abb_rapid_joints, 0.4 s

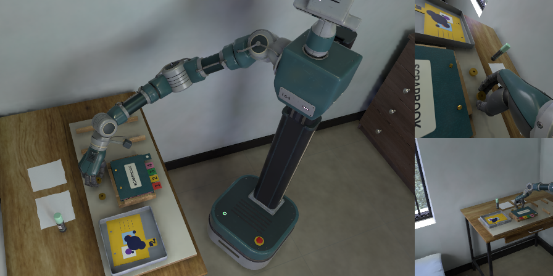R joints 36 46 -32 53 75 -46 -34, 621 -418 783, 0 0 -100, 96 29 0, 21, tips 15 27 124, 24 63 126, 7 63 126, -10 40 66, -21 39 59. Torso joints 742. Base. Camera 1039 298 2010, -54 -35 -77, -64 76 10
MoveAbsJ [35.6,45.8,-32.2,53.3,75.0,-46.1,-34.2], vmax, fine, tool0;
g_MoveTo 20.7;
Set_thumb [15.2,27.3,124.3];
Set_index [24.1,63.2,125.7];
Set_middle [6.5,62.8,125.6];
Set_ring [-9.5,39.8,65.7];
Set_little [-21.5,39.3,59.4];
Set_torso [742.0];
Set_base [0.0,0.0,0.0];

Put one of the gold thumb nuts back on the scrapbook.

MoveAbsJ [35.7,45.7,-32.2,53.1,75.0,-46.1,-34.3], vmax, fine, tool0;
g_MoveTo 4.4;
Set_thumb [16.0,36.6,122.3];
Set_index [23.3,60.2,123.9];
Set_middle [6.6,59.8,123.8];
Set_ring [-9.5,39.8,62.7];
Set_little [-20.5,39.3,56.4];
Set_base [-0.1,0.0,0.0];
